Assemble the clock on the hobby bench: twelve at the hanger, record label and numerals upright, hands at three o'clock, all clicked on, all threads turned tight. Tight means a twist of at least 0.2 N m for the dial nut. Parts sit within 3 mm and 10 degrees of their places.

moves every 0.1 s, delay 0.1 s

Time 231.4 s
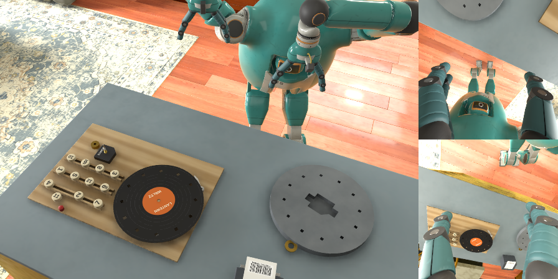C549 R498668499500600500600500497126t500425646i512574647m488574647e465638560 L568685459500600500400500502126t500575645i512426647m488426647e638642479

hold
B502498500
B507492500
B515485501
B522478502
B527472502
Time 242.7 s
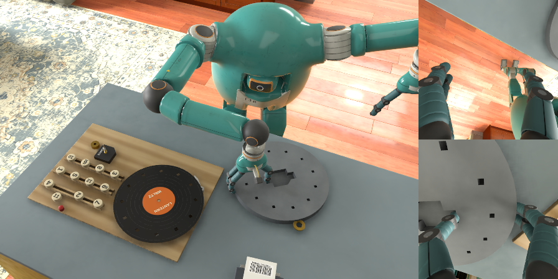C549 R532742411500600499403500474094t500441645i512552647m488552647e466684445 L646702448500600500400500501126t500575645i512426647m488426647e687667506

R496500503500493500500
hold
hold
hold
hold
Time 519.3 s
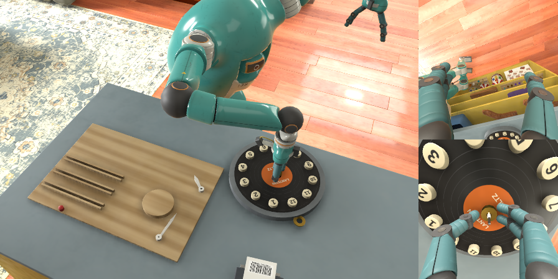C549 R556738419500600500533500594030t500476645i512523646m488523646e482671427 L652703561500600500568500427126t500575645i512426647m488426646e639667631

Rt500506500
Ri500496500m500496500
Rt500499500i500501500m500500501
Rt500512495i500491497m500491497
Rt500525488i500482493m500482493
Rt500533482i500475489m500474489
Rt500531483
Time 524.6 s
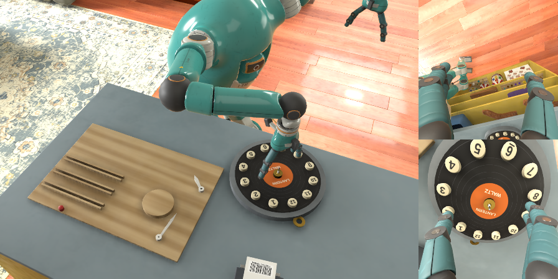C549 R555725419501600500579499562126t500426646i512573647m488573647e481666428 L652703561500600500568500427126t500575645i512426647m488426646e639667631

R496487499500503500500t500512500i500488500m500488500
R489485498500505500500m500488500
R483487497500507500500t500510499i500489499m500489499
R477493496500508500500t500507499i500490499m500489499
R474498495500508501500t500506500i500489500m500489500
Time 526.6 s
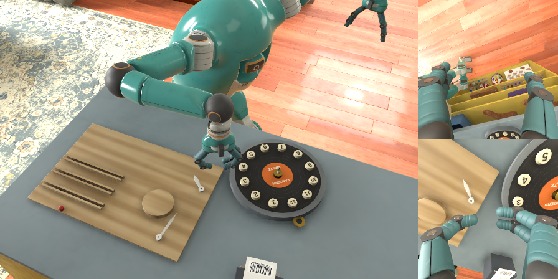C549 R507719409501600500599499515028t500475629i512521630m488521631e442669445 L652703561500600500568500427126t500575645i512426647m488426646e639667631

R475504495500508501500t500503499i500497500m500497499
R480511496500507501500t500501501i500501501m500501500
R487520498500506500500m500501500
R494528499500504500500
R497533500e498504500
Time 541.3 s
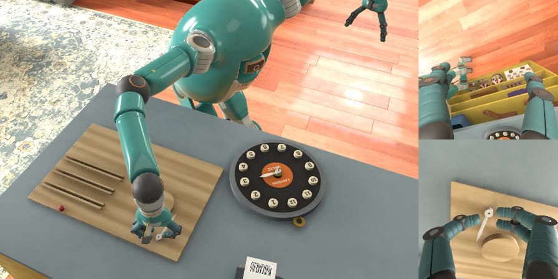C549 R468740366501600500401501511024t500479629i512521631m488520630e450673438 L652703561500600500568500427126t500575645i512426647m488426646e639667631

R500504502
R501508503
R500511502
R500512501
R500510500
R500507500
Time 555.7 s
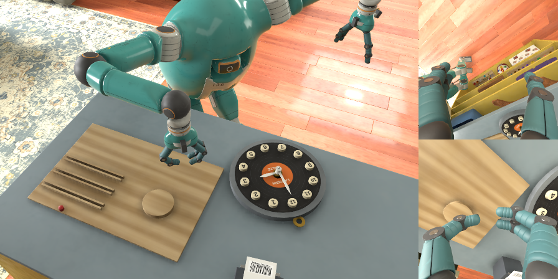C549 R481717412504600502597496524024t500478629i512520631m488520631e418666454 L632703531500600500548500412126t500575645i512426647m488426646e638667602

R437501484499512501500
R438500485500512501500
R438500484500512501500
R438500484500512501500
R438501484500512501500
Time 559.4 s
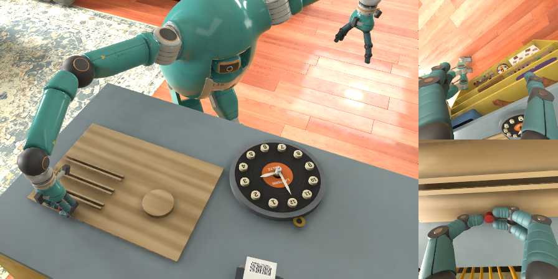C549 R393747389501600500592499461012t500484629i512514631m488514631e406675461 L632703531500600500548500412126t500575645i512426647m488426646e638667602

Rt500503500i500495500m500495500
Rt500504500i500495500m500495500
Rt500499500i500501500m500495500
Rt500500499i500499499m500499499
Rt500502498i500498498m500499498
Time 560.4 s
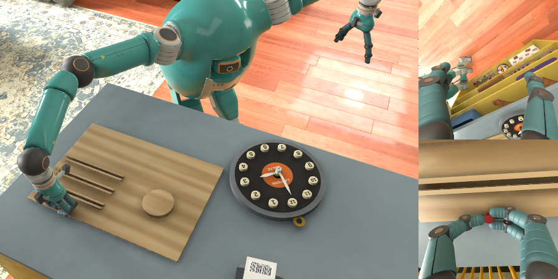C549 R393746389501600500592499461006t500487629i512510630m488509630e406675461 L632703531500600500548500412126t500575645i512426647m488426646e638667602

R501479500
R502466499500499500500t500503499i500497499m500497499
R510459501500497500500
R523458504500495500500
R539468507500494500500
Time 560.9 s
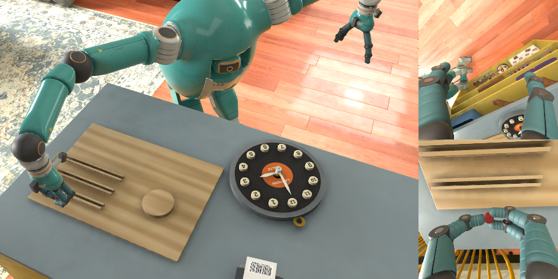C549 R396731390501600500593499464005t500487629i512510631m488508631e405672463 L632703531500600500548500412126t500575645i512426647m488426646e638667602

R553482510500493500500
R563493511501492500500
R567498512501492500500
R568500512500492500500
R567500512500492499500
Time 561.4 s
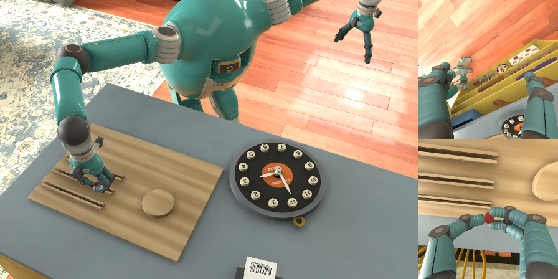C549 R426723395500600500597500477005t500487629i512510631m488508631e403669467 L632703531500600500548500412126t500575645i512426647m488426646e638667602

R567500512501492499500
R567500512501492499500e518497483
R567500512500493499500e522495481
R567500512500493499500
R567501512500492500500
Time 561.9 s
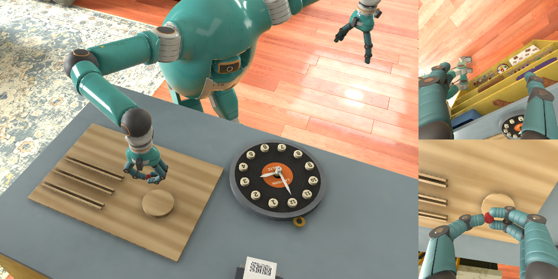C549 R462723402500600500600500491005t500487629i512510631m488508631e411668459 L632703531500600501548500412126t500575645i512426647m488426646e638667602

R567500512500492500500
R567500512500492499500
R567500512500492499500e542496479
R567500512500492499500e548495480
R567499512500492500500e551496483
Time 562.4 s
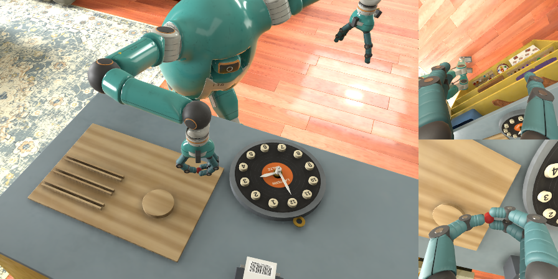C549 R498723408500600500600500506005t500487629i512510631m488508631e431667447 L632703531500600500548500412126t500575645i512426647m488426646e638667602

R567500512500493500500
R567500512500493499500
R566500512500492499500
R566500512500492500500
R562501511500492500500
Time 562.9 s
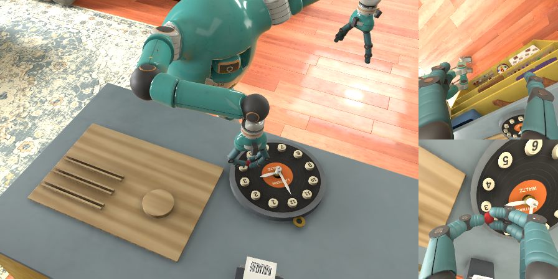C549 R534723415500600500598500520005t500487629i512510631m488508631e461666440 L632703531500600500548500412126t500575645i512426647m488426646e638667602

R553503510500492499500
R538506507499493499500
R520508504499496499500
R508510501500498500500
R502511500
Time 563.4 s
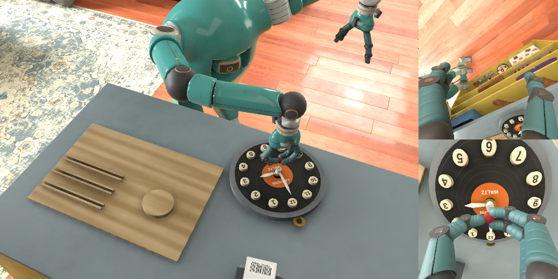C549 R555725419500600500595500531005t500487629i512510631m488508631e484669441 L632703531500600500548500412126t500575645i512426647m488426646e638667602

R500510500
R499508500
R500506500
R500504500
R500502500
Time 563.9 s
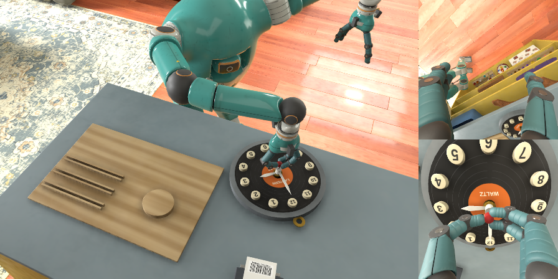C549 R556730419500600500595500531005t500487629i512510631m488508631e484672441 L632703531500600500548500412126t500575645i512426647m488426646e638667602

hold
hold
R500502500500500499500i500496498
R501504500501500498500
R501506500
R501507499
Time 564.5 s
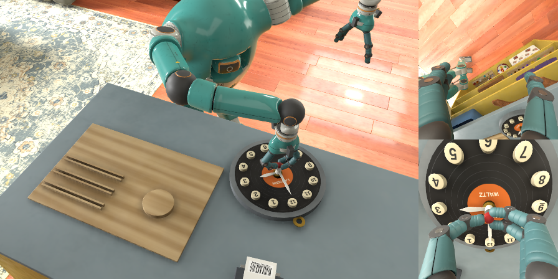C549 R556731419501600501595499531005t500487629i512510631m488508631e484672441 L632703531500600500548500412126t500575645i512426647m488426646e638667602

R500506500
hold
hold
hold
Rt500501500i500498499m500499499
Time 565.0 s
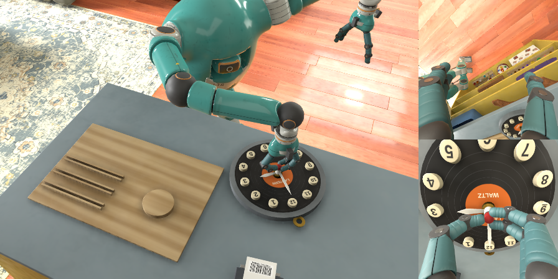C549 R556733419501600501595498531005t500487629i512510631m488508631e484674440 L632703531500600500548500412126t500575645i512426647m488426646e638667602

Rt500500499i500499500m500499500
Rt500498500i500502500m500502500
Rt500497500i500503500m500503500
Rt500497500i500504500m500504500
Ri500503500
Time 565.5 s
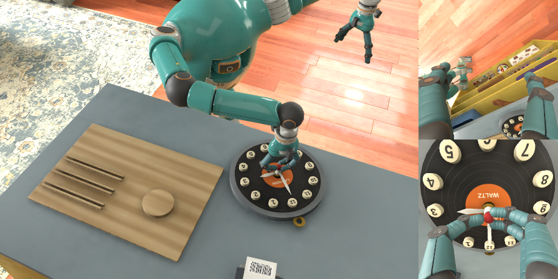C549 R556733419501600501595498531009t500485629i512511631m488510631e484674440 L632703531500600500548500412126t500575645i512426647m488426646e638667602

Rt500500499
Rt500501500i500502500m500503500
R500497500
R501492500499500501500
R503490500498500503500
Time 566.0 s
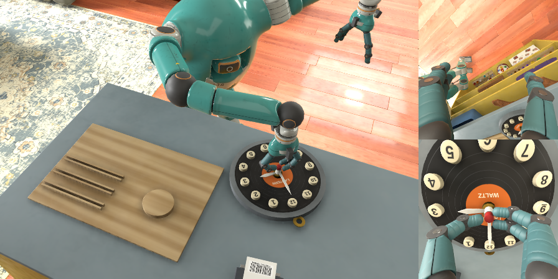C549 R556732419501600501595499531014t500484629i512515631m488514631e484673440 L632703531500600500548500412126t500575645i512426647m488426646e638667602

R506492502498500505500
R508496503498500506500
R509500503498500507500
R506505502498500505500
R502509501
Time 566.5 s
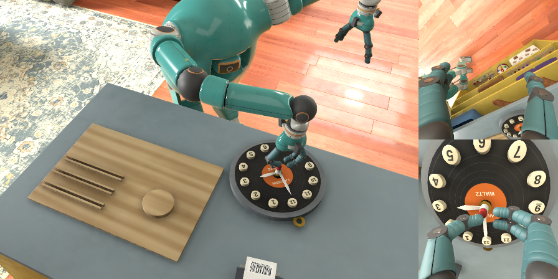C549 R559730420491600497595509531014t500484629i512515631m488515631e492672444 L632703531500600500548500412126t500575645i512426647m488426646e638667602

R497513499
R495519498
R496521499t500498504
R498519500501500501500
Rt500495510
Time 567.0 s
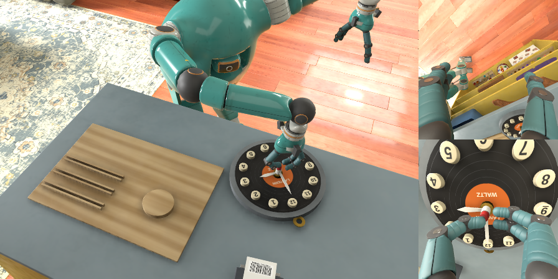C549 R558733419491599496595510531010t500488622i512515631m488515631e492673443 L632703531500600500548500412126t500575645i512426647m488426646e637666602

Rt500493511
Rt500492513
Rt500491513
R500518500t500490514
R499520500t500490514
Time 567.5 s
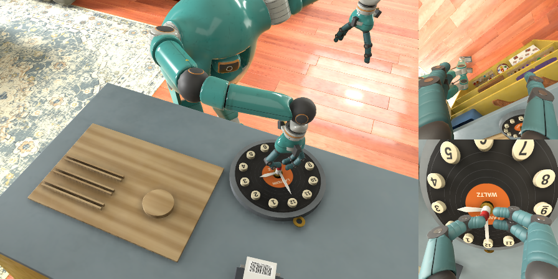C549 R558732420490599496595510531010t500487623i512515631m488515631e492673443 L632703532500600500548500412126t500575645i512426647m488426646e638667602

Rt500489515
Rt500488515
Rt500486515
Rt500485515
R500518500t500484515
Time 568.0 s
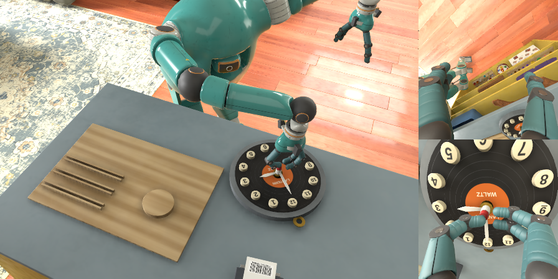C549 R558732420490599495595511531010t500487626i512515631m488515631e492672443 L632703532500600500548500412126t500575645i512426647m488426646e638667602

R503511501
R504505501t500484514
R502501501t500486511e502497501
R500496500501500498500t500488508
R499489499502500496500t500490505
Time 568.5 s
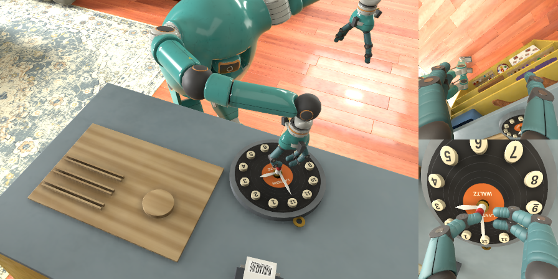C549 R560729421490599496594511531018t500479636i512515631m488515631e495671445 L632703531500600500548500412126t500575645i512426647m488426646e638667602

R499481499502500494500t500495501
R500477500502500493500t500507493
R500482500502500494500t500511491
R500492500
R500499500501500499500t500505496
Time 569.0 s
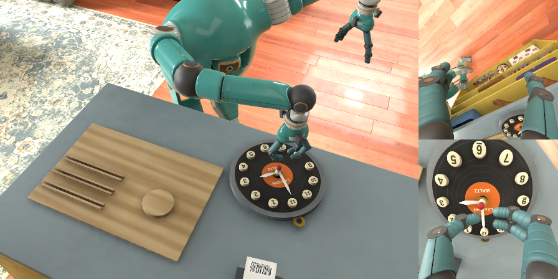C549 R560720420500600499595500531017t500480632i512515631m488515631e490667444 L632703531500600500548500412126t500575645i512426647m488426646e638667602

hold
R500501500
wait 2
R501501500
hold
R500501500
hold
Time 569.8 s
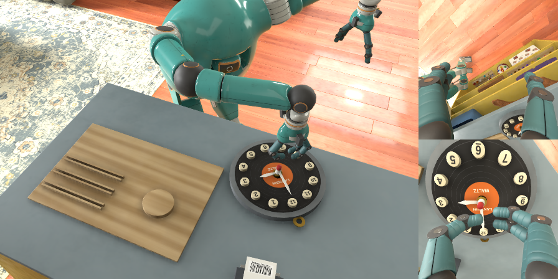C549 R560720420500600500595500531014t500483630i512515631m488515631e490667444 L632703531500600500548500412126t500575645i512426647m488426646e637667602

hold
R499495502t500496500i500504500m500505500
R497487505t500488500i500513500m500513500
R493473512t500482503i500519504m500520504
R489462519t500484504i500516504
R485458525
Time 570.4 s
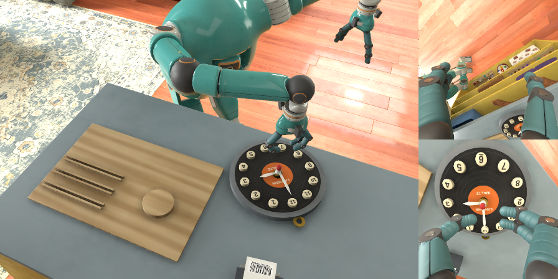C549 R558712424500600500595500531042t500470632i512529633m488529633e487664444 L632703531500600500548500412126t500575645i512426647m488426646e638667602

R483464529
R484478527m500501501
R486492522
R491502514
R496506508
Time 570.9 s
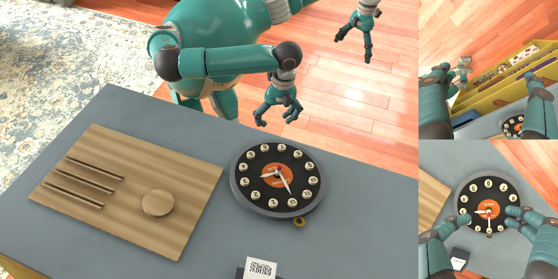C549 R550700437500600499595500531055t500463634i512535635m488536635e477655445 L632703531500600500548500412126t500575645i512426647m488426646e638667602

R499505503
hold
hold
hold
hold
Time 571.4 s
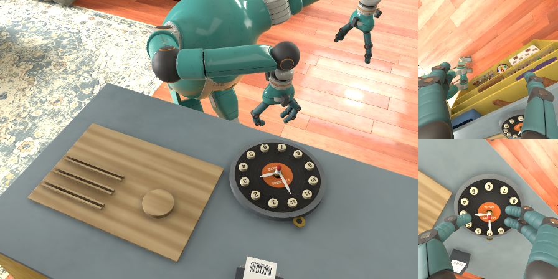C549 R549701438500600500595500531055t500463634i512535635m488535635e476656445 L632703531500600500548500412126t500575645i512426647m488426646e638667602

hold
hold
hold
hold
hold
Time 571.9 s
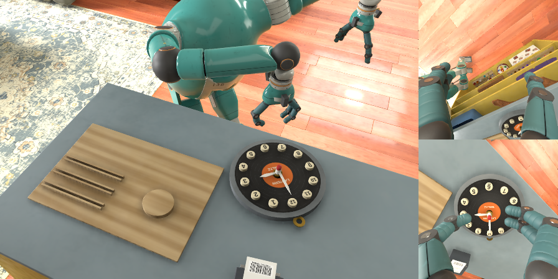C549 R549701438500600500595500531055t500463634i512535635m488535635e476656445 L632703531500600500548500412126t500575645i512426647m488426646e638667602

done
